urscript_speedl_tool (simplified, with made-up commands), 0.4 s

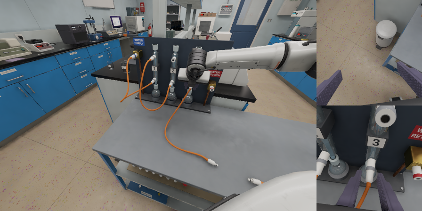R 185 311 544, 20 75 63, 95 0 -30, 36. L -408 137 125, -16 91 39, 93 0 37, 128. Base. Head -22 39. Camera 500, 0 64 77, 100 0 0

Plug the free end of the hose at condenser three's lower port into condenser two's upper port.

right: speedl(in_tool([-0.017, 0.002, -0.052, -0.01, 0.00, 0.01]), a=5)
right: rq_move(183)
left: speedl(in_tool([0.000, 0.000, 0.000, 0.00, 0.00, 0.00]), a=5)
left: rq_move(0)
set_base([-0.001, 0.000, 0.000])
set_head([0.00, 0.00])
